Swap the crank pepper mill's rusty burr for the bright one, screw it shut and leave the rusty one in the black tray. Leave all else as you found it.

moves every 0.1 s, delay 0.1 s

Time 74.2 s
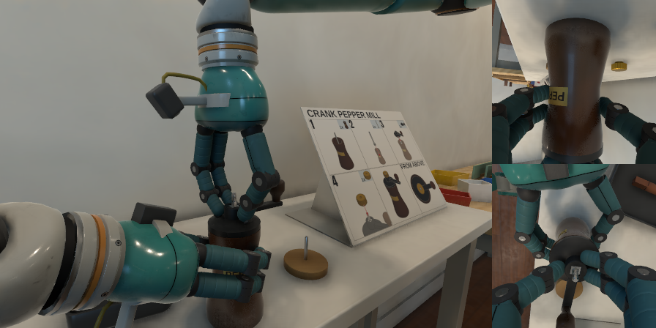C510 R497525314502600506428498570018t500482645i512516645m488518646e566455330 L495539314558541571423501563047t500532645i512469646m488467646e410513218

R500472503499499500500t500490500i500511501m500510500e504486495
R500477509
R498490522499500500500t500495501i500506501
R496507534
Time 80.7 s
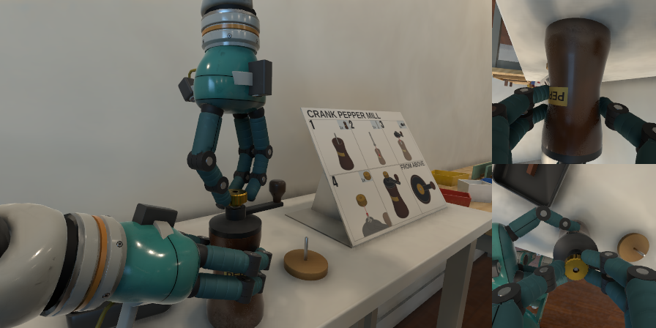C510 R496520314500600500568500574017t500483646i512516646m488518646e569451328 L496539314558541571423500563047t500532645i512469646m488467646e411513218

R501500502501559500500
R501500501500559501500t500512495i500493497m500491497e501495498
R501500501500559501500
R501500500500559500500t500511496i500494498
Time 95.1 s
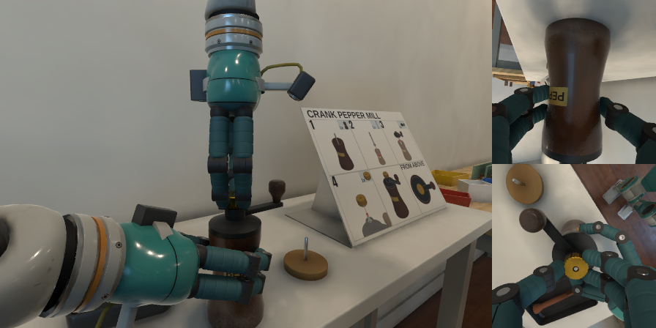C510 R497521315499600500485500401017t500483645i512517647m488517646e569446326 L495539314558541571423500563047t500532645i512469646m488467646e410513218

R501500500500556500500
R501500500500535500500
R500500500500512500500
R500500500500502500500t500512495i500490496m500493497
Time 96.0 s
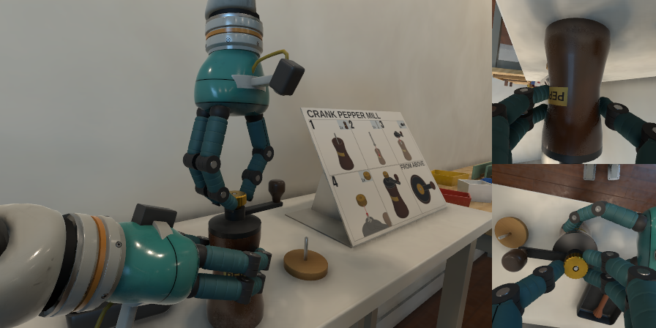C510 R497521315500600500428500430019t500482645i512518647m488517646e569445326 L495539314558541571423500563047t500532645i512469646m488467646e410513218

R500500500500494500500t500497500i500503500m500503500
R500500500500473500500t500496500i500504500m500504500
R500500500500452500500t500495500i500505500m500505500e500501500
R499500500500442500500
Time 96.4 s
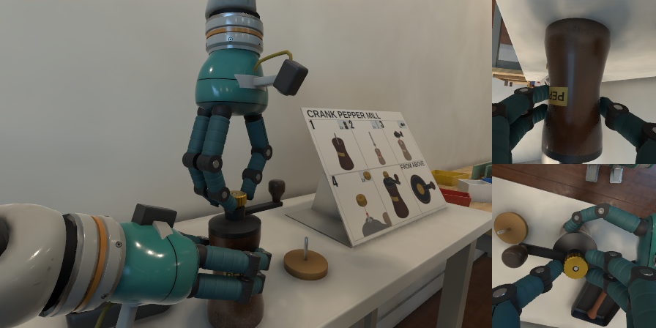C510 R497521315500600500441500420025t500478645i512521647m488520646e569446326 L495539314558541571423500563047t500532645i512469646m488467646e410513218

R499499500500441500500
R499501500500440499500
R499500500500440499500e498504502
R499500500500441500500m500500501
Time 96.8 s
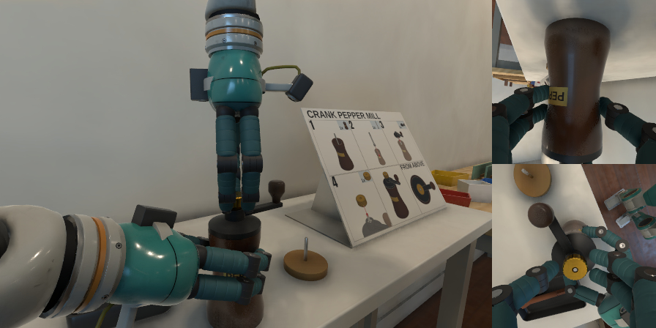C510 R497521315500600500524500403032t500475645i512525647m488524646e569448326 L495539314558541571423500563047t500532645i512469646m488467646e410513218

R499500500500441500500e500502501
R500500500500440500500
R500500499500440500500
R500500500500440500500e500504501
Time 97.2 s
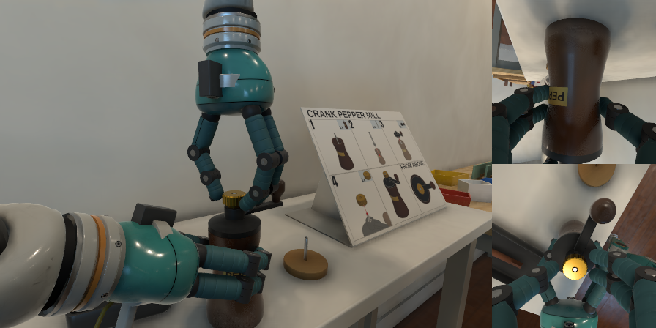C510 R497521314500600500591500459033t500475645i512525647m488524647e569449327 L495539314558541571423500563047t500532645i512469646m488467646e410513218

R500500500500440499500
R500500499500440499500
R500501499500441500500e502503501
R501500500500441500500
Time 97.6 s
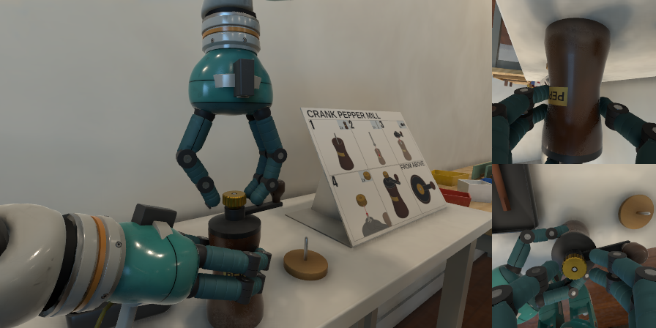C510 R497521314501600500589499546033t500475645i512525647m488524647e569451328 L495539314558541571423500563047t500532645i512469646m488467646e410513218

R501500500500441500500
R501500500500440499500e501503501
R500500500500440499500
R500500500499440500500e501502500
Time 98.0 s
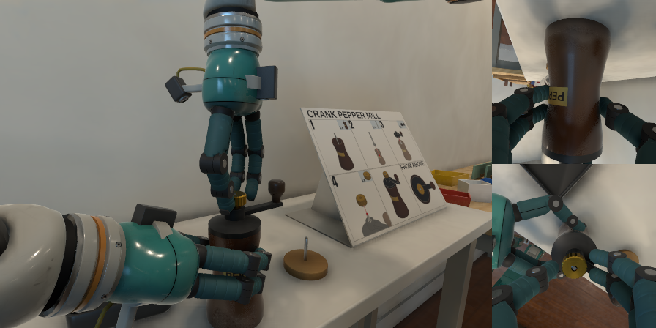C510 R497521314500600500520499598033t500475645i512525647m488524647e569452328 L495539314558541571423500563047t500532645i512469646m488467646e410513218

R500500500499441500500
R501500500500441500500
R501501500500444499500
R500500501500465500500e500500500
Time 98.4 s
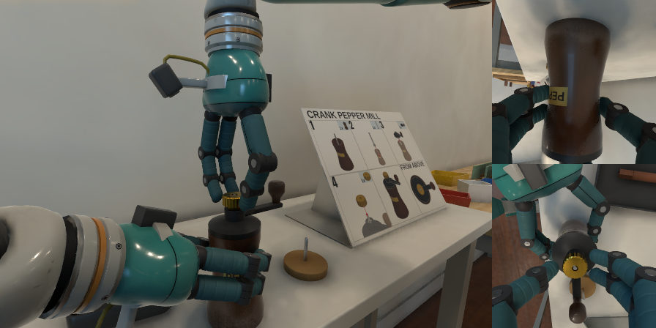C510 R497521314500600500436500577033t500475645i512525647m488524647e570454328 L495539314558541571423500563047t500532645i512469646m488467646e411513218

R499500500500488500500
R500500500500498500500
hold
hold
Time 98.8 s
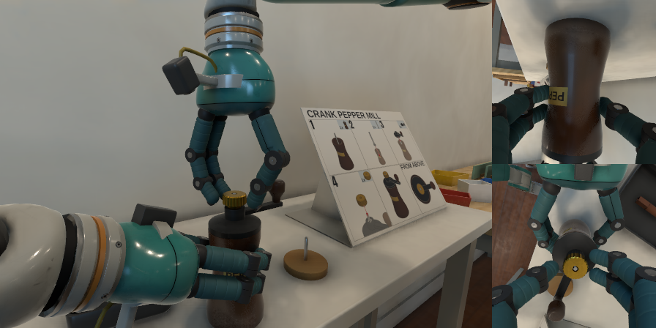C510 R497521314500600500415500553033t500475645i512525647m488524647e570454328 L495539314558541571423500563047t500532645i512469646m488467646e410513218

Rt500504500i500495500m500495500
Rt500505500m500494500
Rt500505500i500494500m500494500
Rt500505500i500494500m500495500
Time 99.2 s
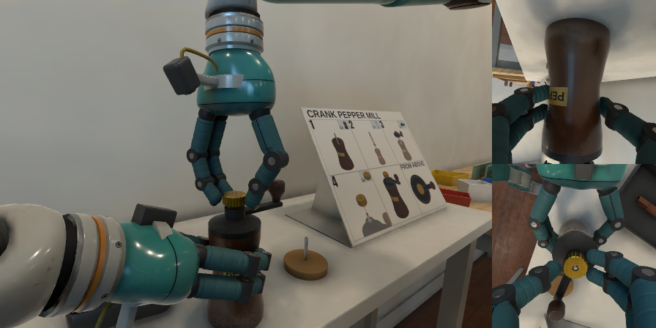C510 R497521314500600500415500553025t500479645i512521647m488520647e570454328 L495539314558541571423500563047t500532645i512469646m488467646e410513218

Rt500502499i500498499m500498499
Rt500508497i500494497m500494497
Rt500514495i500489496m500489496
Rt500516493i500487495m500488495
R500499500500504500500m500489496
R499499500500525500500t500516494i500487496
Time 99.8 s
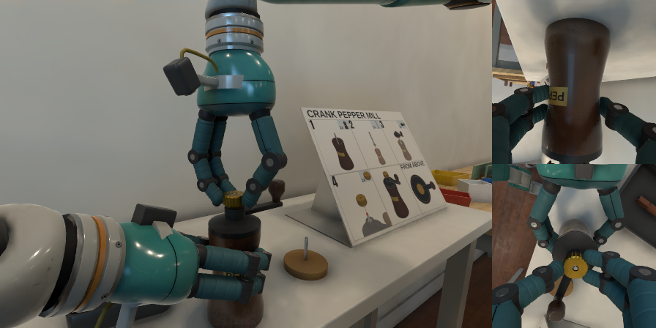C510 R497521314500600500416500553018t500482645i512518646m488516646e570454328 L495539314558541571423500563047t500532645i512469646m488467646e410513218

R499499499500547500500t500510496i500491497m500493498
R499499500500557500500e499495499
R499500500500560501500t500511496i500490497m500492498
R499499500501560501500t500513495i500489497m500491497
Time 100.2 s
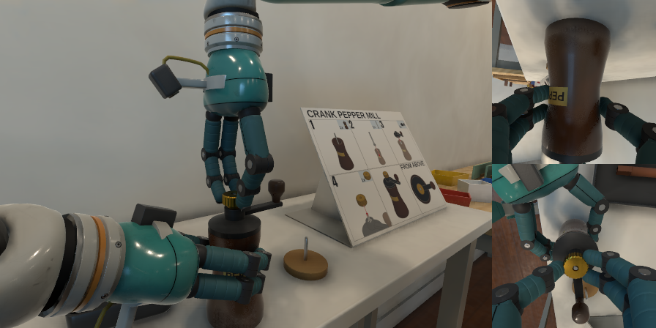C510 R497521314500600500459500591018t500482645i512518646m488516646e569453328 L495539314558541571423500563047t500532645i512469646m488467646e410513218

R499499500501560500500t500515494i500488496m500490496
R499500501500560500500t500516493i500487495m500489496e498493498
R499500501500560500500
R499499501500560500500
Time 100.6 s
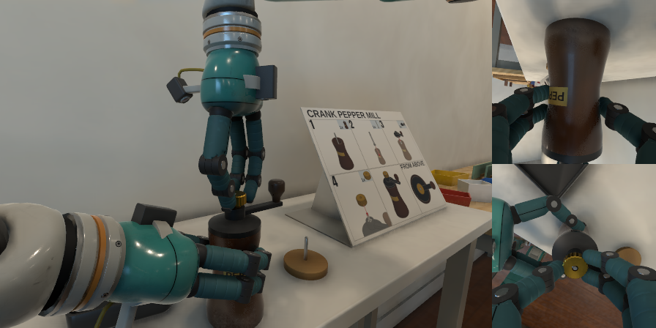C510 R497521314500600500546500589017t500482645i512517646m488515646e569451328 L495539314558541571423500563047t500532645i512469646m488467646e410513218

R500499501500559501500
R500499502501559501500
R500499502500560500500e500494498
R500500502500560500500
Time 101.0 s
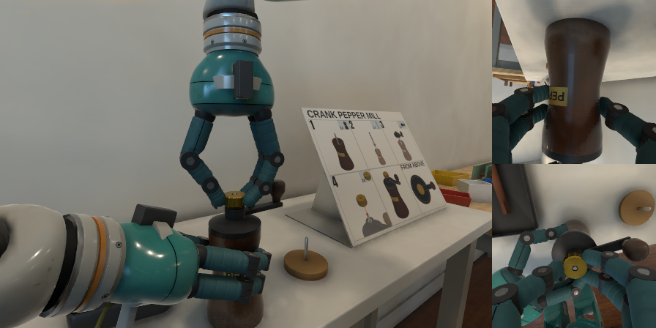C510 R497521314500600500598500520017t500482645i512517646m488515646e569451328 L495539314558541571423500563047t500532645i512469646m488467646e411513218

R501500501500560500500
R501499501500560500500
R501499502500560500500e500494498
R501499501500560500500
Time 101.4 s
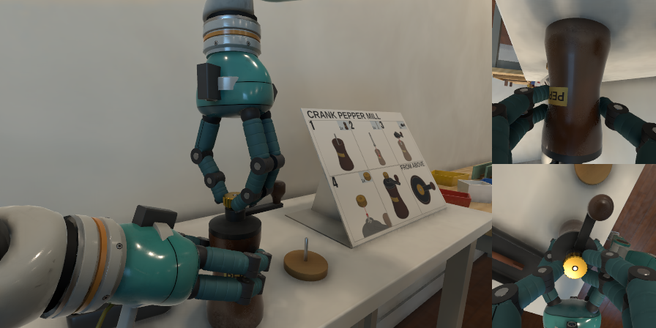C510 R497522314500600499576500435017t500482645i512517646m488515646e569449327 L495539314558541571423500563047t500532645i512469646m488467646e411513218

R501499501501560500500
R502499501501560500500e501494498
R502499500500560500500
R501499500500559500500
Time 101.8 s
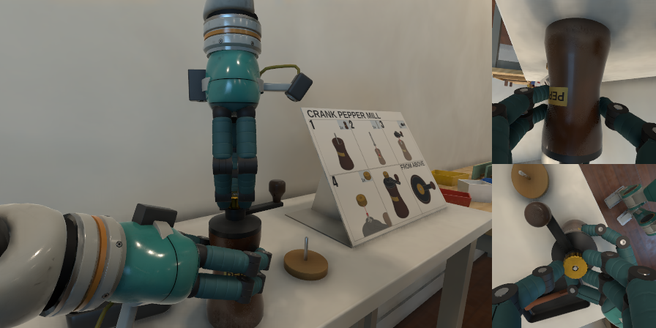C510 R497521315500600500497500400017t500482645i512517646m488515646e569446326 L495539314558541571423500563047t500532645i512469646m488467646e410513218

R501499500500555500500
R501499500500535501500
R500500500500513500500
R500500500e499497499
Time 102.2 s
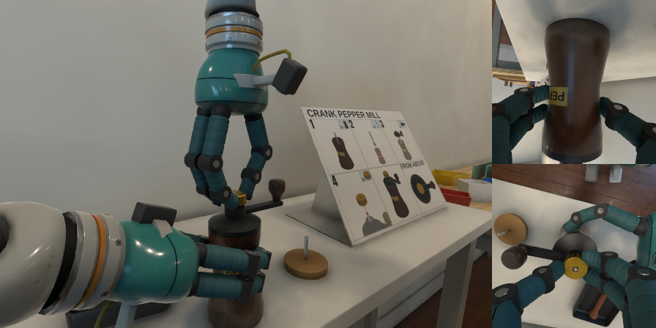C510 R497521314499600500430500428017t500482644i512516646m488517647e569445326 L495539314558541571423500563047t500532645i512469646m488467646e410513218

Re500497499
Rt500515494i500489496m500487495
Lt500475492i500519496m500519495
L500499500t500491498i500507499m500507499
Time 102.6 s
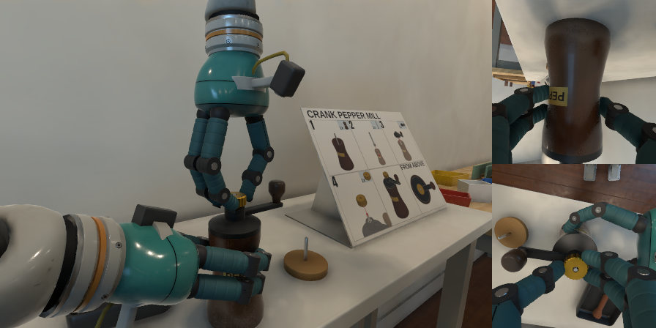C510 R497521314500600500429500429017t500482644i512516646m488517647e569445326 L495539314558541571423500563047t500532645i512469646m488467646e410512218

Lt500501500i500499500m500499500
Lt500502500i500498500m500498500
L500498500t500503500i500497500m500497500
Lt500503500i500496500m500496500
L500499500t500512500i500488500m500489500
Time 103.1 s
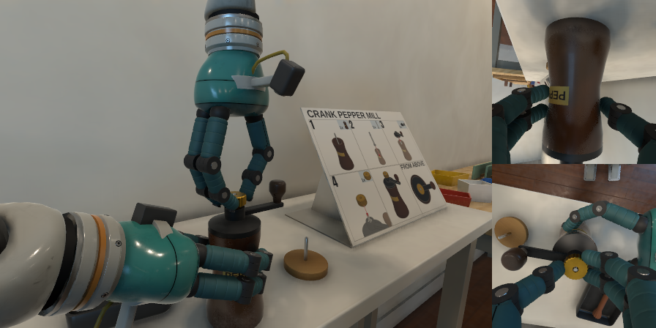C510 R497521314500600500429500429017t500482644i512516646m488517646e569445326 L495539314558541571423500563054t500536645i512466646m488464646e410513218

Lt500516500i500484500m500485500
L499499499m500489500
L493495492i500493500
L486490483t500502500e484492485
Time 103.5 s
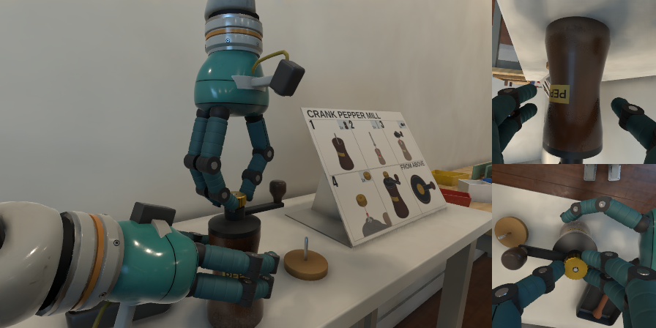C510 R497521314500600500429500429017t500482644i512516646m488517646e569445326 L495538313558540571423500563083t500551645i512451646m488451646e410513218

L480486475e478487477
L476483471e475484472
L476483471e476482470
R500498500 L479485473e479482472
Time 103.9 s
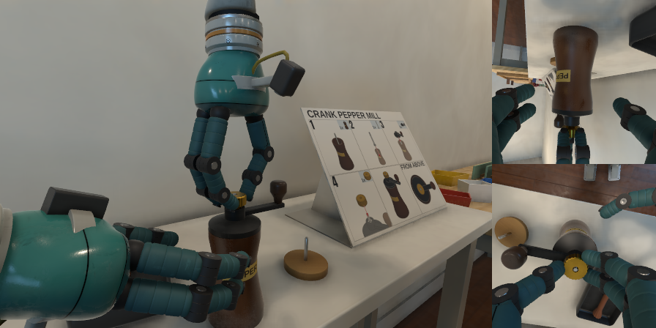C510 R497521315500600500429500429017t500482644i512516646m488516646e569445326 L486532302558541571422500563085t500552645i512450647m488450646e402508209

R500490500 L484488480e485484479
R500481500 L490493487e491489487
R500477504 L496496494
R501477511
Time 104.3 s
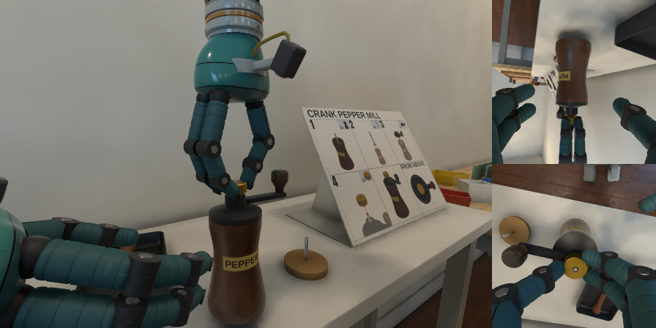C510 R497516315500600500429500429017t500482645i512516646m488516646e569444325 L480527294558541571422500563085t500552645i512450647m488450646e395502199

R502481527
R503486541500499500500
R504492549
R504494552500499500500
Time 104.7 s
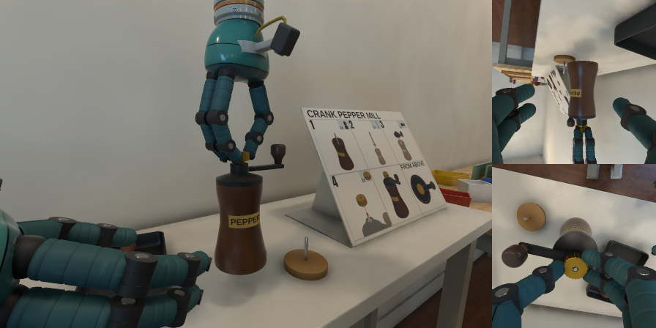C510 R498510328500600500430500429017t500482645i512516646m488516646e572443324 L479527294558541571423500563085t500552645i512450647m488450646e394501199

R504497552500498500500e496503502
R503499552
R503500552501499500500
R504503552501499500500
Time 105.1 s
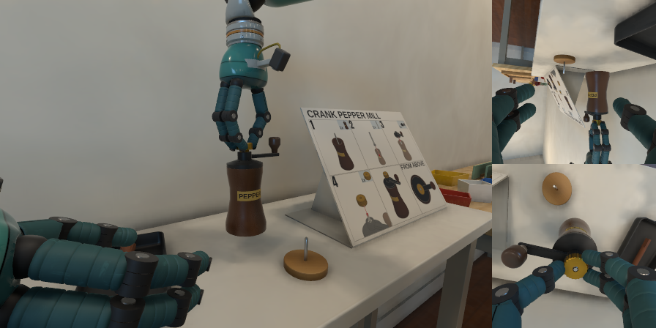C510 R500510351500600499431499428017t500482645i512516646m488516646e570445325 L480527295558541571423500563085t500552645i512450647m488450646e394501199

R503505551501498500500
R503508547
R502511534
R501513520
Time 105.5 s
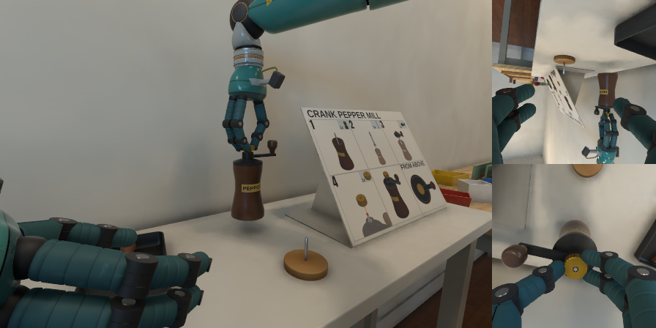C510 R502513373500600499432500426017t500482645i512516646m488516646e562450328 L480527294558541571423500563085t500552645i512450647m488450646e395501199

R500513509
R500512502
R500511500
R500510499
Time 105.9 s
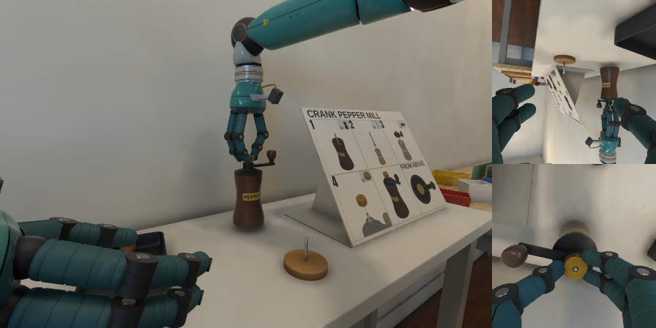C510 R502519377500600500433500426017t500482645i512516646m488516646e559454329 L480527294558541571423500563085t500552645i512450647m488450646e395501199

R499505499
hold
hold
hold
R500501500500498500500t500508497i500495498m500493497
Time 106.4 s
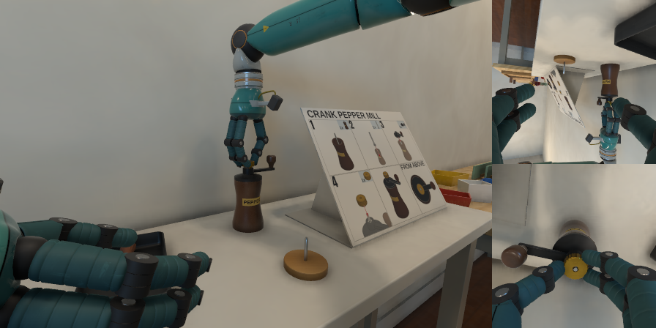C510 R502521376500600500432500426017t500482645i512516646m488516646e559455330 L480527294558541571423500563085t500552645i512450647m488450646e395501199

R500501500500496500500t500501500i500499500m500499500
Rt500499500i500502500m500502500
R500498500500498500500t500498500i500503500m500503500
R500488500t500497500i500504500m500504500
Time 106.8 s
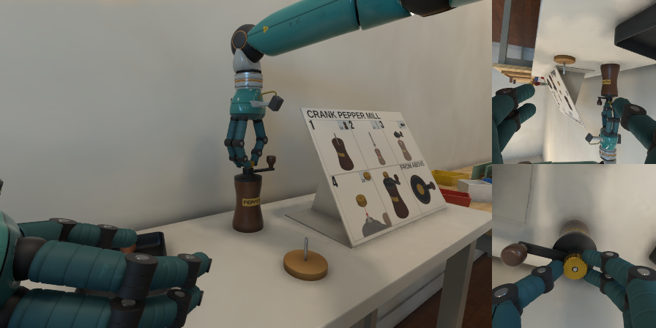C510 R502522377500600500435500424020t500481645i512517646m488517647e559455330 L479528294558541571423500563085t500552645i512450647m488450646e395501199

R500476500t500492500i500508500m500509500
R500469499t500492500i500508500
R500469499m500506500
R500474500
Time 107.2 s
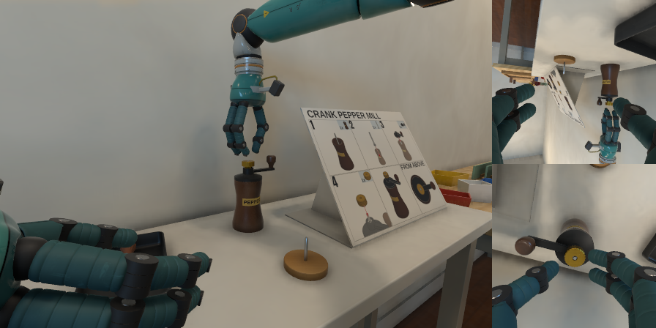C510 R502513377500600500436500423034t500474645i512525646m488525647e559452329 L480527294558541571423500563085t500552645i512450647m488450646e395501199

R500481500499500500500
R500489500i500501500
hold
hold
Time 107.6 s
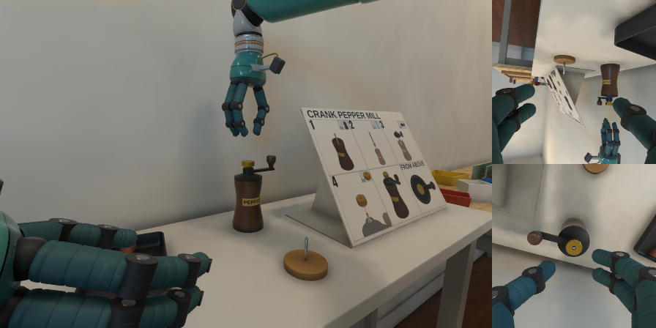C510 R502504377500600500436500423039t500471645i512527646m488528647e558449328 L480528295558541571423500563085t500552645i512450647m488450646e395501199

hold
hold
hold
hold
